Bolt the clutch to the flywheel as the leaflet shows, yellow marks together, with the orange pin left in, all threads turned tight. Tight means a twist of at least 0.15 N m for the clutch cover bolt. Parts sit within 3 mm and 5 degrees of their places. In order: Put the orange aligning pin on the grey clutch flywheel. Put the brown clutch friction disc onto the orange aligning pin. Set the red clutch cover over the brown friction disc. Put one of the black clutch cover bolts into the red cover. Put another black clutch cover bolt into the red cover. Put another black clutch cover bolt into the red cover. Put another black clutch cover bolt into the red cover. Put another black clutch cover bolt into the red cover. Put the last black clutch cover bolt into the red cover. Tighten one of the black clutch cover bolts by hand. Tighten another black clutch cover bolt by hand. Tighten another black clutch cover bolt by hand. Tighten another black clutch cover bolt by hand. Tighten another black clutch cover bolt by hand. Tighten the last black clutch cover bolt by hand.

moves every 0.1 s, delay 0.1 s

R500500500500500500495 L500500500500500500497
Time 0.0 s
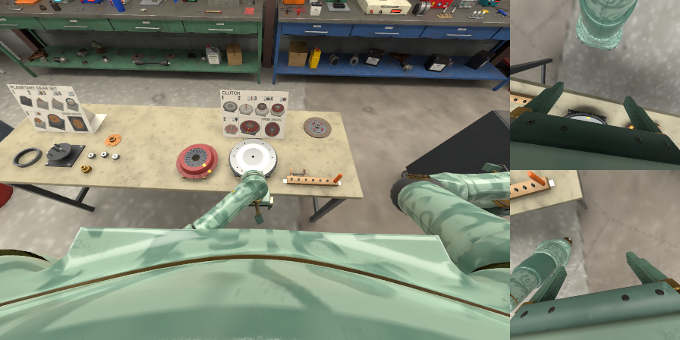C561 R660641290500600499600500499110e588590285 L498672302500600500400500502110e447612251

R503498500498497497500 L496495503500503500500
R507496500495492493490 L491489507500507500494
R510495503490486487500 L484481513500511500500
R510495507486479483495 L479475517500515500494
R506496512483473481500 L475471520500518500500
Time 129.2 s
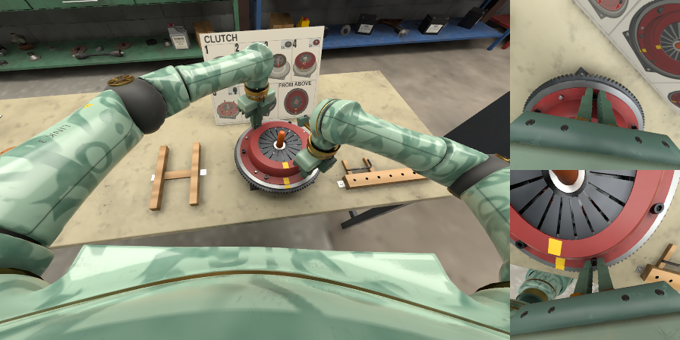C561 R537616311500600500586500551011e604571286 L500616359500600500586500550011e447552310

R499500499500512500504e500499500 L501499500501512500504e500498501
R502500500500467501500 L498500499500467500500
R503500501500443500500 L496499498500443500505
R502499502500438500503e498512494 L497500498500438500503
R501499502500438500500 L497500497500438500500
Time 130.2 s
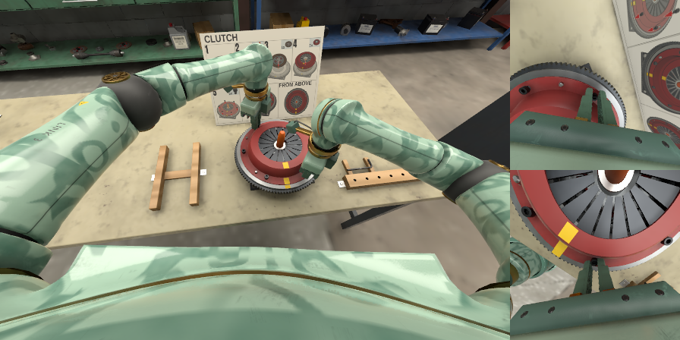C561 R538616311500600500564500577011e604572286 L500616359500600501564499577011e446551311

R497500498500563500500e502490505 L503499501500563501500
R497500498500554500504 L503499500500554500510
R499500499500513500500 L501499499500512500504
R502500500500467500505 L498500499500467500500
R503499501500443500500e499512494 L497499499500443500505e495494502
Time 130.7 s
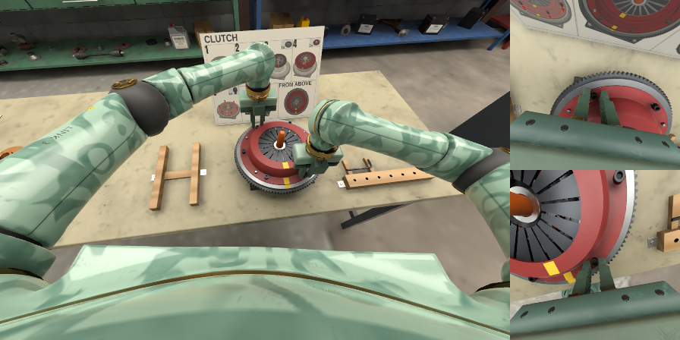C561 R537616310501600500599499513015e604569288 L501616359500600500599500513015e448553310

R503499501500438500500 L497500498500438499503
R502500502500438500500 L497500497500438499500
R501500502500446500490e496510495 L498499497500446500492
R500500500500487500500 L499499499499487500500
R499500498500533500482 L501499500499533500494
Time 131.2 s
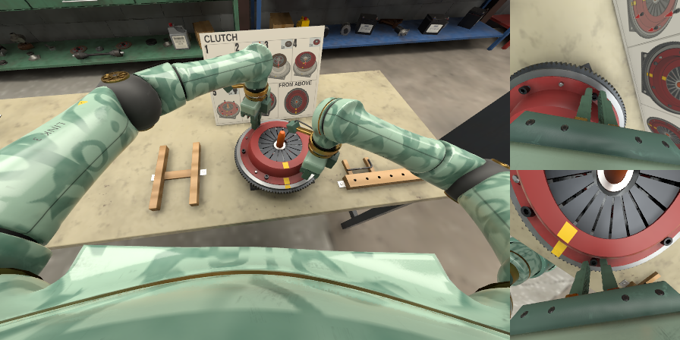C561 R538616311500600500539500592018e604574284 L499616359500600501539499592012e445551311

R498500498500557499500e502490505 L502499501500557500494e504503500
R498500498500562499500 L503499501501562501495
R497500498500564500500 L503499501500564501500
R497500499501556500510e501492505 L503499500500555500510
R499500499500513500504 L501499499500513500504
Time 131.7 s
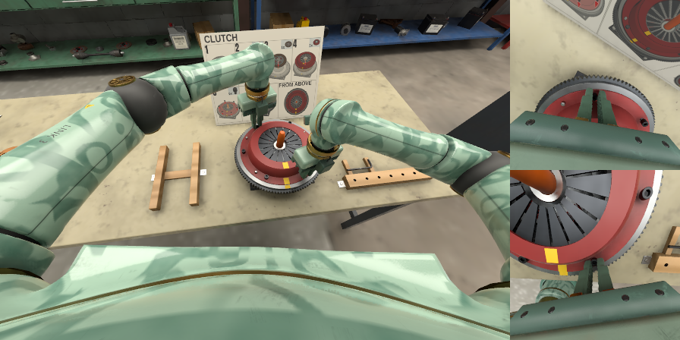C561 R537616311500600500595500530011e604569287 L500616360500600500595500530011e448553310

R501499500500467500500 L498500499500467500500
R503499501500443500505e499511493 L497499499500443499505
R503500501500438500503 L497500498500438499503
R502500502500437500500 L497499497500438500500e494491502
R501500502500446500492 L498499497500446500492
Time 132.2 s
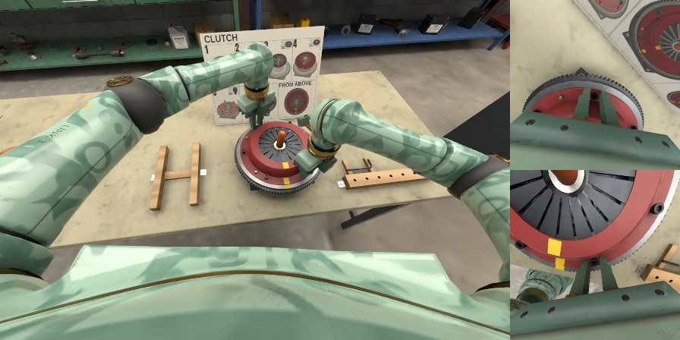C561 R538616311500600500573500569018e604572286 L500616359501600500573499569018e446552310

R500500500500488500500 L500499499500487500500
R500500499501533499494e502495503 L501499500499533500494
R499500498501557499494 L502499501499558501494
R498500498500562500495e502490505 L502499501500563501494
R497500498500563500500 L503499501500563500500
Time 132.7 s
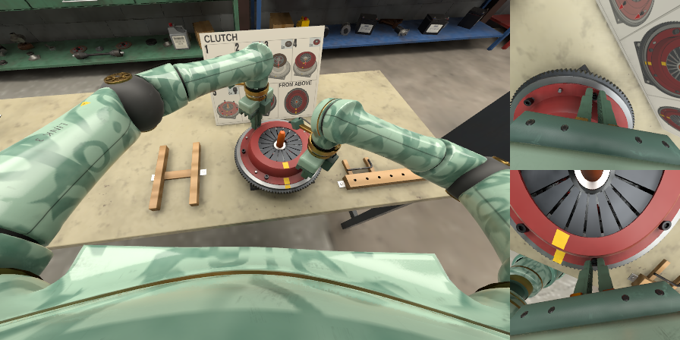C561 R538616311500600500573500569011e604572286 L500615359500600500572500569011e447551310

R497500498500554500510 L503499500500554500510
R499500499500512500504e500499500 L501499500500512500504
R502499500500467500500 L498500499500468500500e496495501
R503499501500443500503 L497500499500443499505
R502499501500438500503 L496499498500438499503
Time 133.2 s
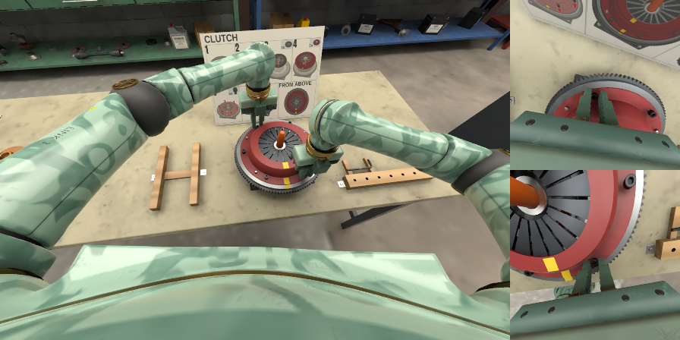C561 R537616311501600500595500530015e604570287 L501616359500600500595500530015e448553310

R502500502500438500500e497512494 L497499497500438500500
R501500502500446500492 L499499497500446500491
R500500500500487500500 L500500499500487500500
R500500499500533500494e501495502 L500499500500533500494
R499500498500557500494 L502500501500557501494
